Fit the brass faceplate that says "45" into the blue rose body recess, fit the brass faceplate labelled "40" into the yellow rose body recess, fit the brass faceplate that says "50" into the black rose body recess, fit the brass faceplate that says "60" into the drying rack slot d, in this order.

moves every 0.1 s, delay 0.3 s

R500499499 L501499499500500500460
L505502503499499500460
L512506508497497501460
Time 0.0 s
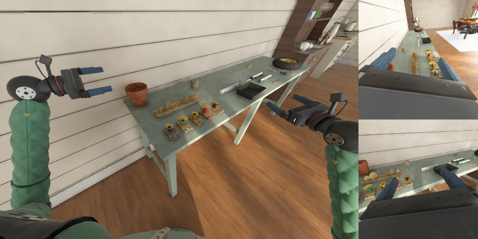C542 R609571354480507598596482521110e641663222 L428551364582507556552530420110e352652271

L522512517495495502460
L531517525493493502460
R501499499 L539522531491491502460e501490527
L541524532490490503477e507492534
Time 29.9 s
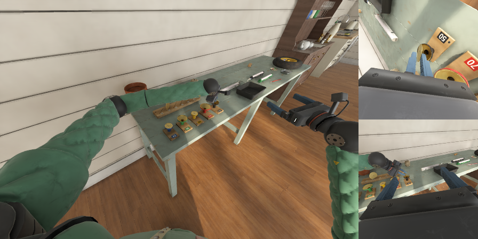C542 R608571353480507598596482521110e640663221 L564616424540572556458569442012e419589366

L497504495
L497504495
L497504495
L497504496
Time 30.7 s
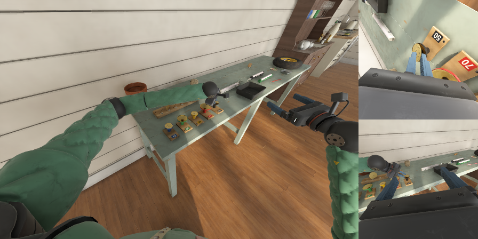C542 R608571353480507598596482521110e640663221 L563620422540572557458569442012e417591365

L496498495
L497495495
L497495497
hold
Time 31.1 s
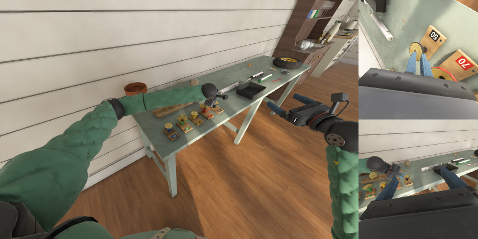C542 R608571353480507598596482521110e640663221 L561621421540572557458569442012e416592365

hold
hold
L499489499497493495510
L497480500495485489500
L490477501493480486500
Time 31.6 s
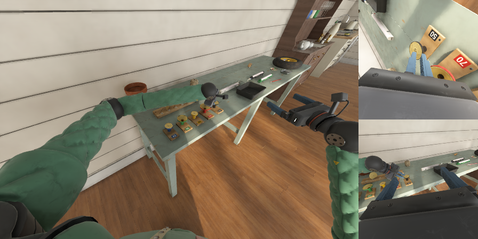C542 R608571353480507598596482521110e640663221 L561620420540572557458569442012e415592365

L482480504493478486500
L475484506492477485500
L472490506492477484500
L470493506492477484500
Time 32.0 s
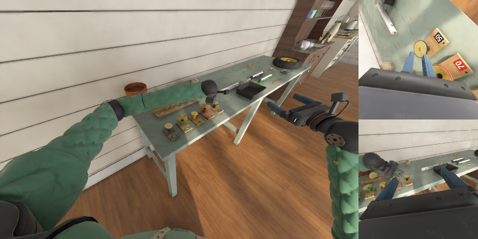C542 R608571353480507598596482521110e640663221 L559614420539571559477569431022e415594364

L470495505493477485500
L469496506493477485500
L470497506492477484500
L471498506492477485500
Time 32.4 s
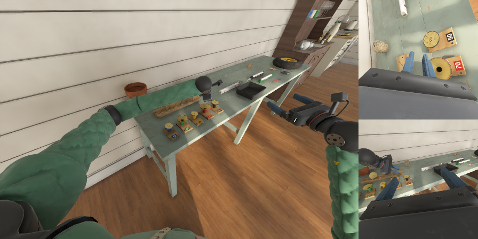C542 R608571353480507598596482521110e640663221 L549610423535570562517561422022e411601361

L470498506492477485500
L469499507493477485500
L469501507493477485500
L471501507492477485500
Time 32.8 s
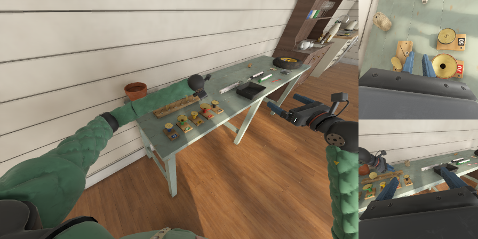C542 R608571353480507598596482521110e641663221 L537609426529571565554544428022e406609356

L471502508492477485500
L472507511493478485500
L474510514494480487500
L482514514496487491500
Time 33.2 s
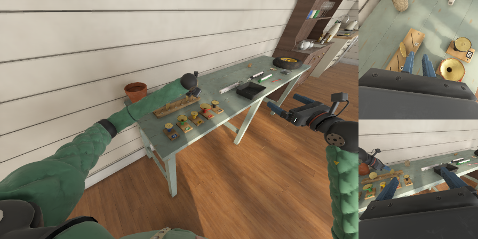C542 R608571353480507598596482521110e641663221 L524610429523573565582521447022e403616352

L491513513498494496500
L497508507
hold
hold
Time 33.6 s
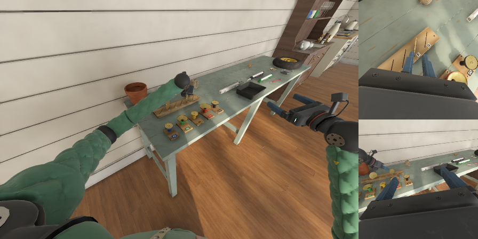C542 R608571354480507598596482521110e641663221 L515614435519575564596501471022e401623347

hold
L499499499
hold
L500502502
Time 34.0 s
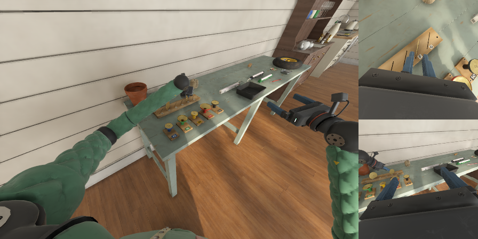C542 R608571353480507598596482521110e641663221 L514617437519575563596500472022e401624347

L501507508
L502512512
L502514513
L502512511
L501508508
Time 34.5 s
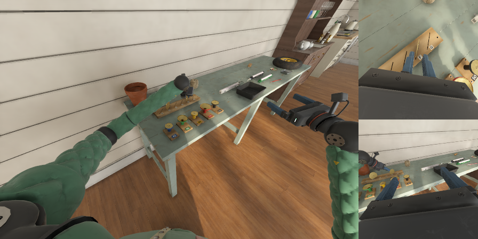C542 R608571353480507598596482521110e641663221 L514618438519575563596500472022e402624347

L501504504
L500502501
L499500500
hold
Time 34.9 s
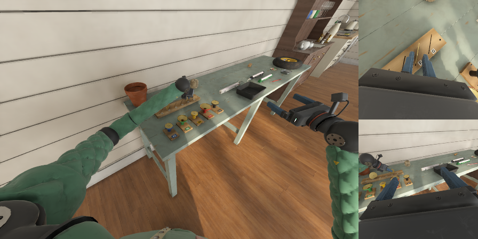C542 R608571353480507598596482521110e641663221 L516624443519575563596500472022e404625347

L499498500500500500478
hold
hold
hold
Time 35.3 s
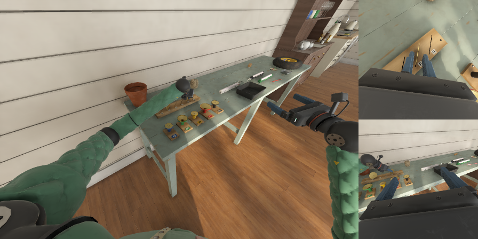C542 R608571353480507598596482521110e641663221 L516625444519575563596500472022e404625347

L498497498
L497488497
L492480495
L477479484
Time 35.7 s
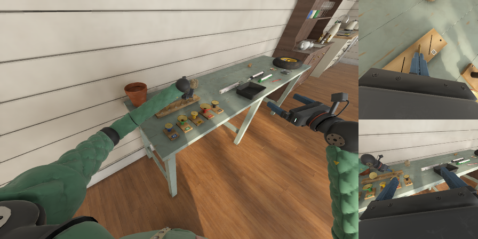C542 R608571353480507598596482521110e641663221 L516625444518575563596500472000e405625347

L461485473
L453492467499500500500
L454498468
L466504476
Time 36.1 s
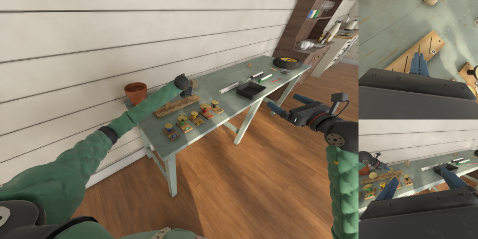C542 R608572353480507598596482521110e640663221 L512619441519575563596500472000e400624347

L478508484
L489505491
hold
L499499499
